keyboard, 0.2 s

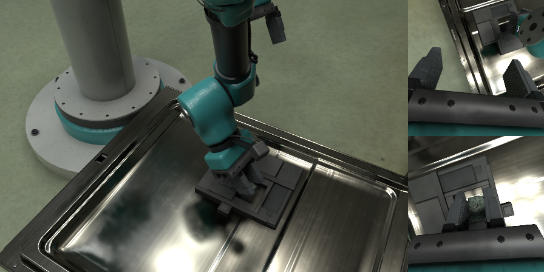R 87 616 432, 48 79 -38, -62 0 -79, 25. L 109 437 654, 34 78 -53, -84 0 -54, 94. Camera 681, -1 74 67, 100 1 0

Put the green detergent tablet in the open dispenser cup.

R> d8 f7 w8 q5 x4
